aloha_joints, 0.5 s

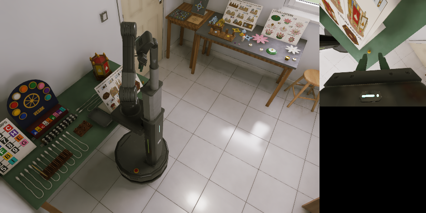R joints 61 42 92 14 52 -125, 257 -401 164, 13 17 -98, 82 -58 1, 33. Torso joints 506. Base. Camera -686 750 1469, 33 -53 -78, -84 -54 1
[1.068, 0.734, 1.598, 0.248, 0.914, -2.184, 0.30, 0.506, 0.000, 0.000, 0.000]

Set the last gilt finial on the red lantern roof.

[1.136, 0.960, 1.611, 0.342, 0.729, -2.364, 0.30, 0.506, 0.000, 0.000, 0.000]
